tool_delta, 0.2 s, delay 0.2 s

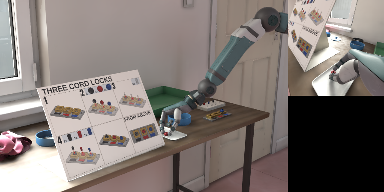R 90 543 1446, -26 82 -51, -91 -3 41, 3, tips 16 34 125, 15 62 125, 7 44 72. Base. Camera 563, 0 27 96, 100 0 0

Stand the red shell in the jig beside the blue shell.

R502500501518457459497t500503499i500499500m500500500 B500500500
